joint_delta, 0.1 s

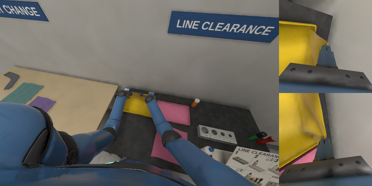R joints -30 31 51 -29 -46 133, 696 49 965, 70 0 -71, 71 1 70, 2. L joints 6 17 74 5 -46 -97, 694 262 967, 71 0 -70, 70 1 71, 2. Torso joints 830. Base. Camera 104 18 1750, 60 15 -78, 24 -97 0

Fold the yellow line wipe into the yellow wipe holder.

R489459548491493513498 L503465531503507495499 B500500500
